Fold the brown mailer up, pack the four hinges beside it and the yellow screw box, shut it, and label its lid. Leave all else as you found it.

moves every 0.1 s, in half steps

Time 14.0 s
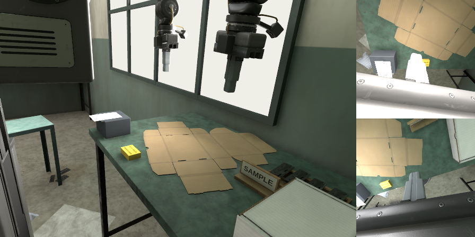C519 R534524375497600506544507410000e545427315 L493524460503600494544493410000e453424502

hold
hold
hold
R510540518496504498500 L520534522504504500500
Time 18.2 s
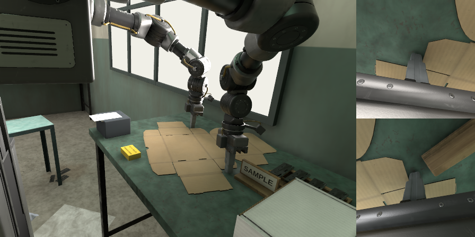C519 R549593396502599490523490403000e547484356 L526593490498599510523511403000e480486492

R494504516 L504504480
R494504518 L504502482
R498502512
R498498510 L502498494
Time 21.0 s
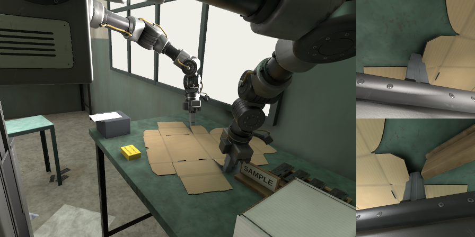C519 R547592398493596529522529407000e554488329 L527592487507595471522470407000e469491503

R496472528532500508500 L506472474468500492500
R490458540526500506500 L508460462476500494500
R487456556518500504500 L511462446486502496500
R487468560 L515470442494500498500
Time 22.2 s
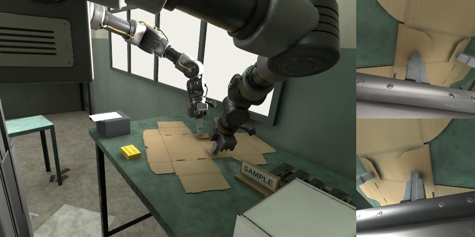C519 R541590425489589545520546414000e551494341 L533590461511589455521454414000e472495499

hold
hold
hold
hold
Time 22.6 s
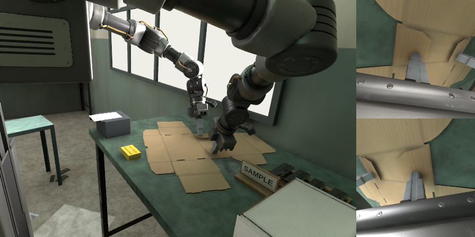C519 R541590425490589545520546413000e550494342 L533590460511589456521454414000e472495499

R496466504 L498468502
R496428494500500500500 L494430514
R502416466490500496500 L484418542510500502500
R495430438478500494500 L469430558522500506500
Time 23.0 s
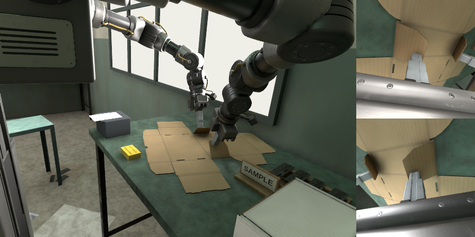C519 R541580423490590543521544412000e553486339 L532580464511590457521456413000e469487504

R481456424470500494500e508430498 L453456560530500508500
R465482424468500494500e500448514 L439482553530500508500e478452526
R443508431470500494500e494476530 L418508541528502508500e470470528
R425522439472500494500e490494538 L406522529526502506500e464490530
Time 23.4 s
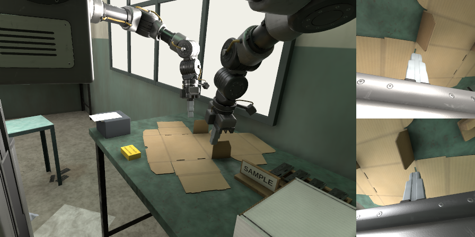C519 R535575408495597524522525406000e553476341 L520575474506597476522475406000e464477509

R411534439472500494500e486512550 L394534519526500506500e462506528
R409534439474500494500e481516560 L394534517526500506500
R411534441474500494500 L396532515526500508500
R413534441474500494500 L398534515526500508500
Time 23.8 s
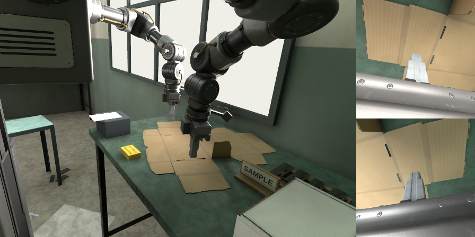C519 R517582396499600506522506403000e550479352 L498582478502600494523494403000e458479514

R415532441474500494500 L398532515526502506500
R417530445474500494500 L402532515524502506500
R446518465 L436520511514500504500
L476506504
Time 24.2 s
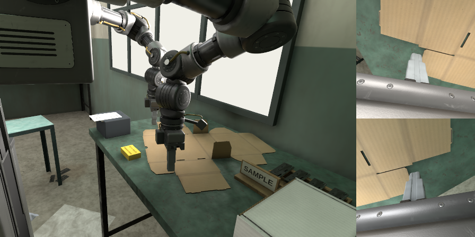C519 R502587386503600491522490403000e543486365 L480587480499600510522510403000e455483516

R500502496
R502502498498500502500 L502500498
hold
hold
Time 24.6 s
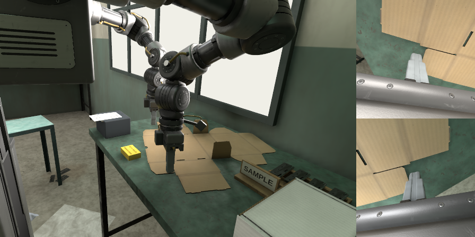C519 R502587385502599490522489403000e543486365 L480587480498600510522510403000e455483516

L498500500
hold
hold
L500500496
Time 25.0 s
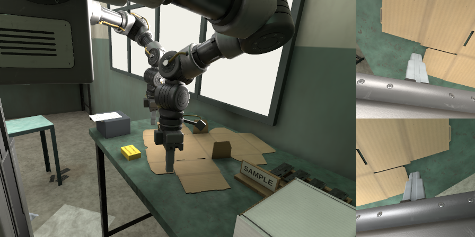C519 R501587385502599490522489403000e543486365 L480587481498600510522510403000e455483516

hold
hold
hold
R498518502 L500518500502500500500
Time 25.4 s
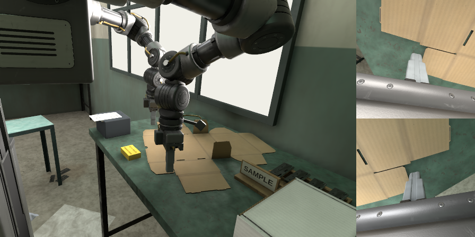C519 R501587385502599490522489403000e543486365 L480587480498600510522510403000e455483516

R498532504 L502534500e510520490
R498532504 L500532498
R498518504 L504518496500500500500
R496508510 L502508488
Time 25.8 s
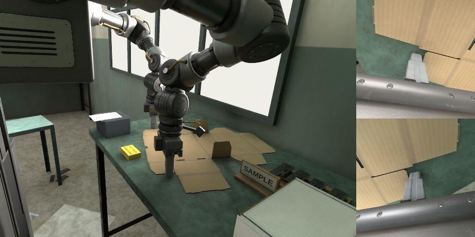C519 R501593386502599489522489403000e542490365 L480593480498599511522511403000e457486514

R494502518 L504504482
R496502518 L504504482
hold
R498498508 L502498492
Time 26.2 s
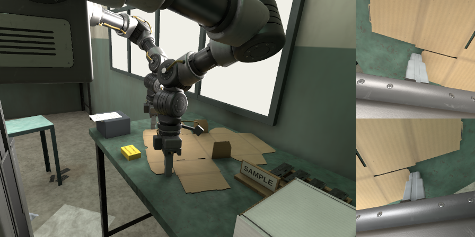C519 R501593388502599489522488403000e541490367 L480593478497599512522512403000e458487513

R498492508504500500500 L502492492
R498482508510500502500 L504484490490500498500
R498474510518500504500 L504474488482500496500
R496468516524502506500 L504468482476500494500
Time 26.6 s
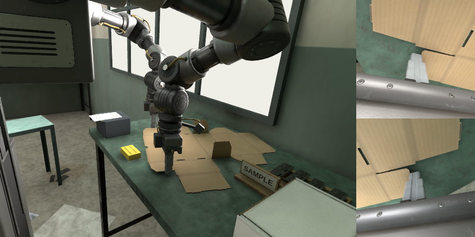C519 R501590388502600493522493403000e543488364 L480590478498600507522507403000e455485515

R494466522526502506500e524476462 L506466478474500494500
R494468524524500504500e520478470 L508468476476500494500
R494472522520500504500 L506474478480502494500
R500484500 L500486500
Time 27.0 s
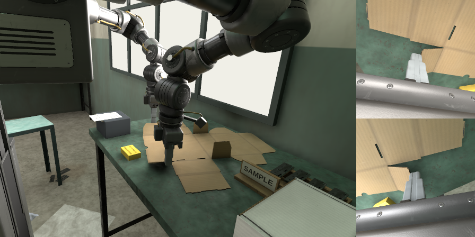C519 R500584391499600507522507403000e547484358 L481584476502600493522493403000e447481520

R506496474502500502500 L496498524496500500500
R508516460494500500500 L492516536504498502500
R508532466492500498500 L492530532508500502500
R504546482 L496544516
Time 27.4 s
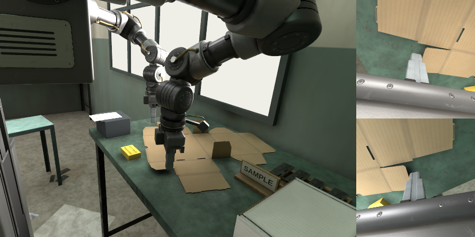C519 R501585386498600507522507403000e548487354 L480585480501600493522493403000e444482522

R502548496 L500548506e510524492
R500534502 L500534500e508516494
hold
hold
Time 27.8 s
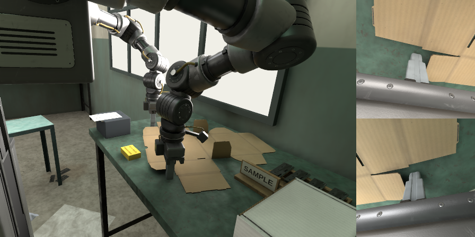C519 R502593385499600505522505403000e547492353 L479593482501600495522495403000e445486521

R496502510514500504500 L502502486488500496500
R494502522528500508500 L504504476474498494500
R494500526536500508500 L506502470462500492500
R494498528538500508500 L508498468460500490500
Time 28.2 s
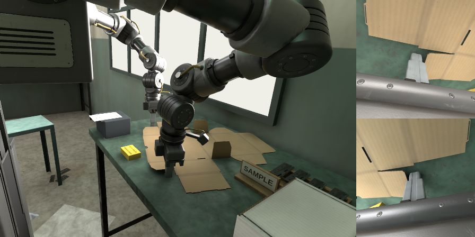C519 R501592387496598519522520404000e550495343 L480592479504598482522481404000e439487523

R494490524538500510500 L506490472460500490500
R496478522536500510500e505526396 L506480476464500490500
R494464532530502506500 L508466466470500492500
R492456546522502504500 L512458452478500494500
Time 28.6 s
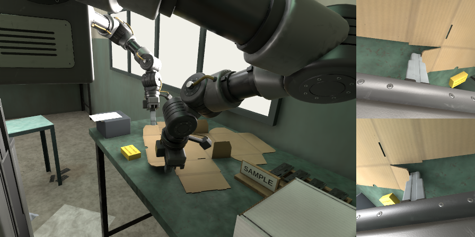C519 R500589391491591541520542411000e552500324 L481588475510591459521458412000e430488526

R487462564 L515464436
R487474568504500502500 L517474436
R485492570 L517492432
R487508566 L513510434e544516482
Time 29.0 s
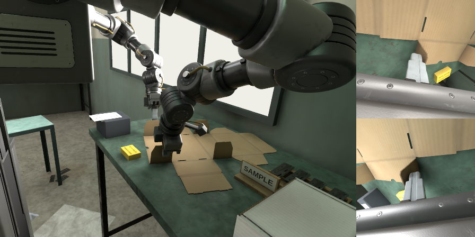C519 R497583404490588546519547414000e551499334 L484583462511589455520454414000e434488525

R487526556 L511526442
R488536550 L512536450
R490536540e482526534 L508538460
R494526532 L508528470
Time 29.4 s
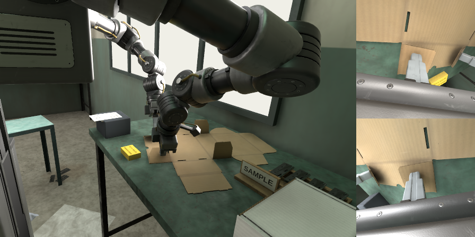C519 R495589414489588545519547414000e547504344 L486590452511589455520454414000e442494520

R496516518 L504516482
hold
hold
hold
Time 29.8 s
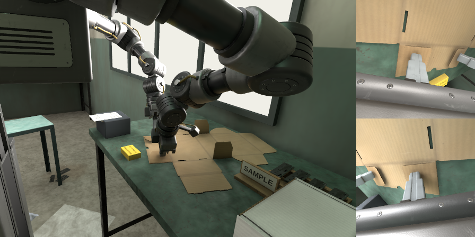C519 R494590415490589545520546413000e546504346 L487591451511589456520455413000e443495519

hold
R502464502504500502540 L502464494496502500534
R508424494502504502540 L502422500500502500500
R522408482498526506540e522418502 L502408518520498496500
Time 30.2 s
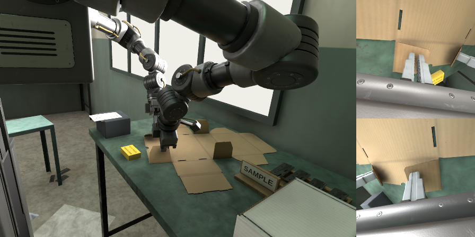C519 R495583415490589545518547413000e548499346 L487584450510589456520455413014e443491521

R528416476492550514540 L494422528544494494500
R534424476488570520540 L488452536558492491500e574428467
R540434480484582522540 L490480538562492489500e596452449
R546446484484588522540 L490514530548494482500e576494451
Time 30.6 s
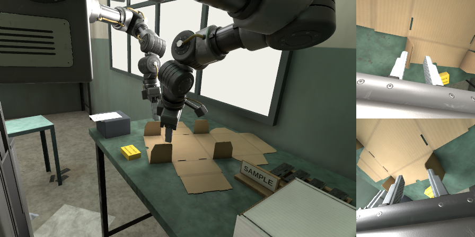C519 R502568411499591541474540412056e551481349 L485573457517598490523486404034e455478516

R550458492488588518540 L488536514532498474500e548536464
R552474497490590510529 L480552504522498468500e526570468
R556484503494592504500 L480548496518500468500e520578472
R560492505496592500500 L486532496510500480500e508554480
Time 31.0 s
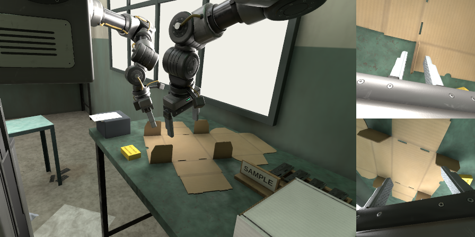C519 R512561410514594532423530444099e548470356 L482581458536593508523499403034e462489510

R558496505496586500500 L496512498504500492500e502522490
R540498504496556500500
R516500502
R502500500500504500500
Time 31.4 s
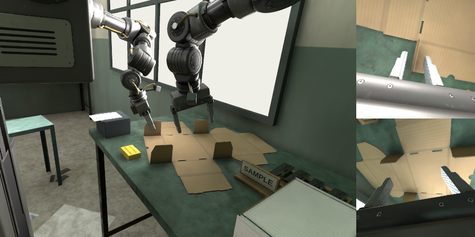C519 R521561411524595522407529478099e545466363 L482583458540591509523500403034e462491509

L498500498
hold
hold
L500500500500500500466
hold
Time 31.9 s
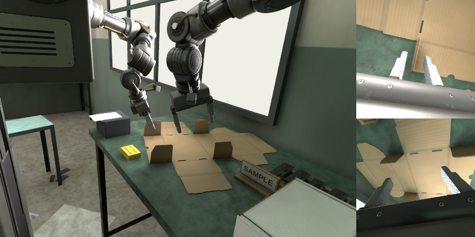C519 R521561411525594522407529478099e545466363 L481583458540591509523500403034e462491509

hold
hold
hold
hold
hold
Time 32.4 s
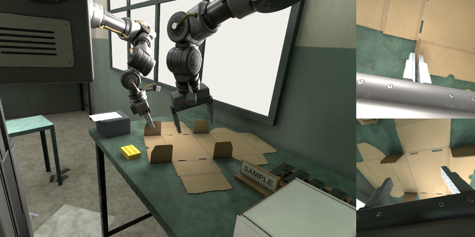C519 R521561411525594522407529478099e545466363 L481583458540591509523500403005e462491509

hold
L502498500500500506500
L504494502498500514500
L510492504494500528500
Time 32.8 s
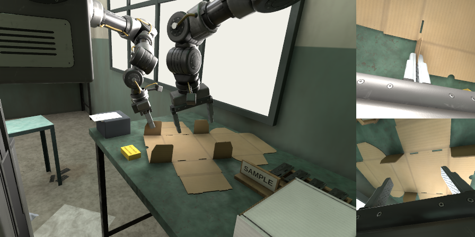C519 R521561411525594522407529478099e545466363 L482582458534594509523501403002e463489508

L518488506488500546500
L524488508487498560500
L530488508485498570500
L532492508483498572500
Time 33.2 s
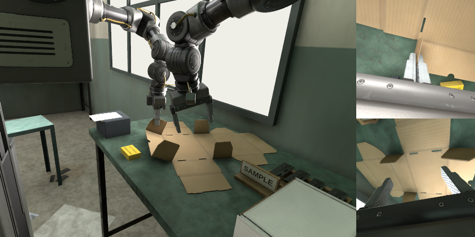C519 R520561411525594522407529478099e545467363 L486579459492600499522501403003e467479507

L536498510483498572500
L536506510487500562500
L536514508491500552500
L538522508494500532500
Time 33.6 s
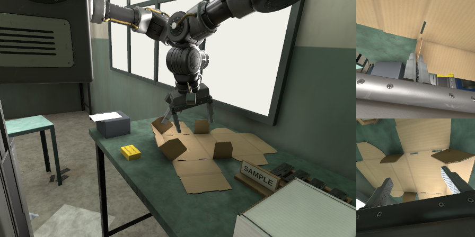C519 R520561411525594522407529478099e545466363 L493578461450586488523500403002e481480491

L542532510
R502508502 L546540510502498494500
R504520504 L546544512502498490500
R504528504 L540544512
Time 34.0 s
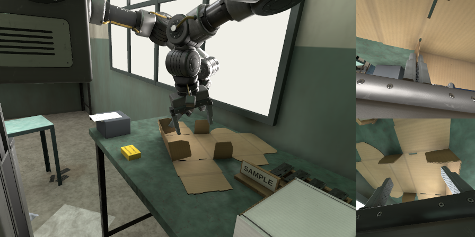C519 R520563411525594522407529478099e545468363 L501583463448585487523499403003e488485479

R504532502 L534542510504500492500
R502532500 L524534506
R502528500 L514524504
R500524502
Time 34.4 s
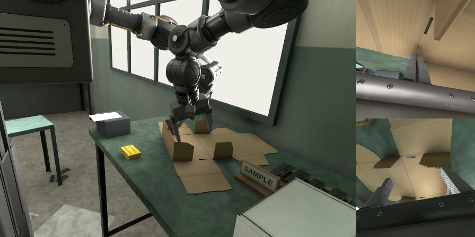C519 R521569411525594522407529478099e545474363 L504586463449585488523500403003e490489474

R502520502
R502518502
hold
hold
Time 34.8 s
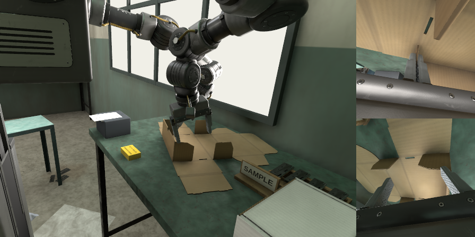C519 R520570411523595522407528478098e546475362 L504586463450586488523500403002e490489474

hold
L504512504502500494532
hold
hold
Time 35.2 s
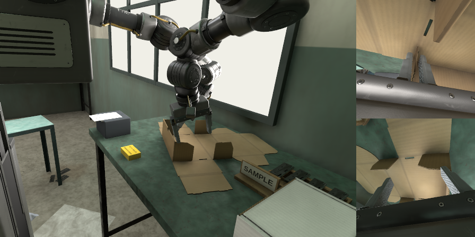C519 R520570411523595522406527478098e546475362 L504588463451586488523500403022e489489475

L502506502
hold
hold
L518500506502502492500
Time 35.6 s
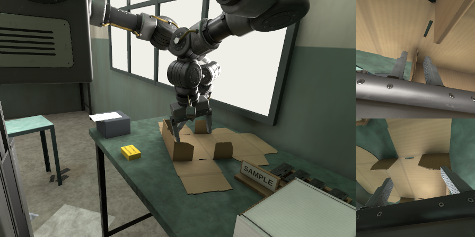C519 R520570411523595522406527478098e546475362 L505588463452587489523500403034e489489476

L548496512504502478500
L572492515508500466500
L582492517510500460500
L584492517510500460500
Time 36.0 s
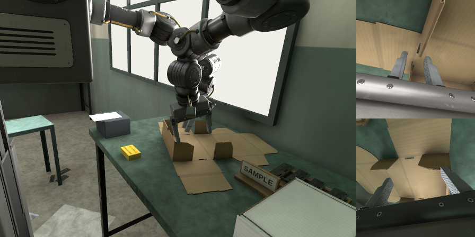C519 R520570411523595522406527478098e546475362 L519586467474596494523500403034e488485480

L582490517508502460500
L582488517508502460500
L584488517510500458500
L566492513508500468500e494486512
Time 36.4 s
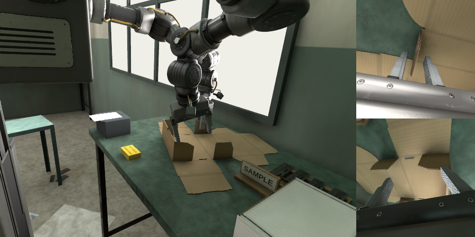C519 R520570411523595522406527478098e546475362 L535584470501600501522500403034e485481485

L534496508
L510500502
L502500500500500498500
hold
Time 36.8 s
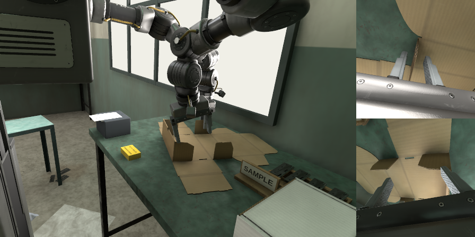C519 R520570411522595522406527478099e546475362 L538583470505600502522501402034e485480485

hold
hold
hold
L502504504
hold
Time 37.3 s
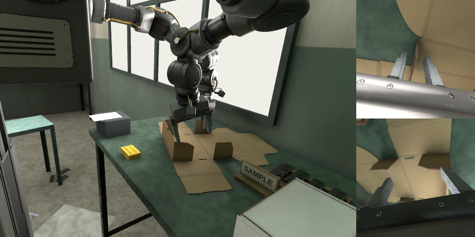C519 R520570411523595522406527478099e546475362 L538584471505600502522500402034e485480486

hold
hold
L500502502500500500466
hold
hold
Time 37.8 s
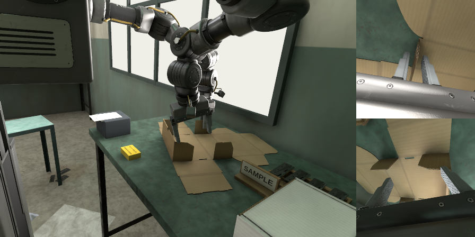C519 R520570411523595522406527478098e546475362 L537584471506600502522500402018e485480486

L502500500
hold
hold
L500498502500500496500
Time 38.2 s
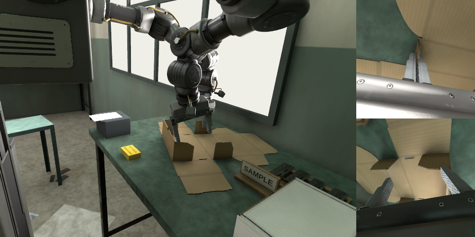C519 R520570411523595522406527478099e546475362 L538584471506600501522500402002e485480486

L498496500502500486500
L492490500508500472500
L486486498512500454500
L478484498511502440500
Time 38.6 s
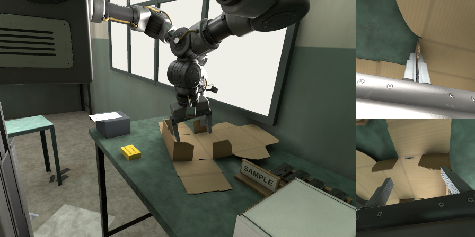C519 R520570411523595522406527478098e546475362 L536581470529595508522501402002e479479495

L472484494511502430500
L472488494511502436500
L476494492508502450500e436552549
L482500492506502462500e436562541
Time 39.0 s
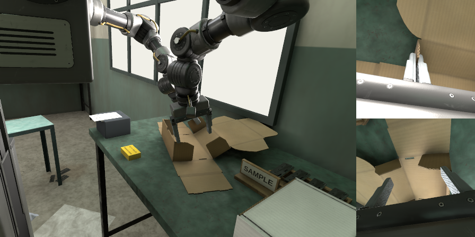C519 R520570411522595521406527478099e546475362 L531579469564576515522500403002e466485508

L484502490506502466500e438566533
L478506492506502474500e446562523
L468514492502502488500e456550516
L460524488498502506500e464536512
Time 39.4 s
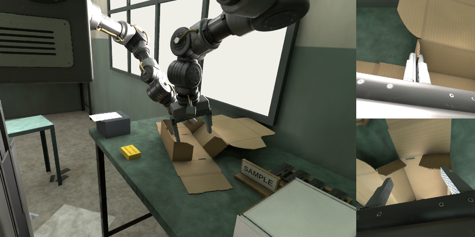C519 R520570411522595521406527478098e546475362 L527578469575564518524500403003e455496513

L458532484494504520500
L454540482492506532500
L452548480490508538500
R506514502502502498500 L456550482490508540500
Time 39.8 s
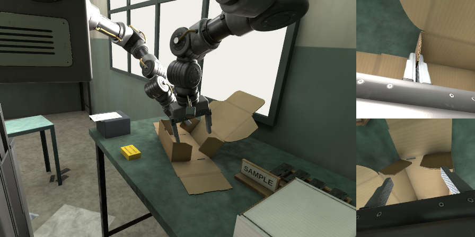C519 R520570411522595521406527478099e546475362 L520581467564575516525499403003e452498514

R506516502500502504500 L464550486492508536500
R508520502498502512500 L474544490494506530500
R508524502496502518500e508512478
R508526502496502520500 L492528494498506514500
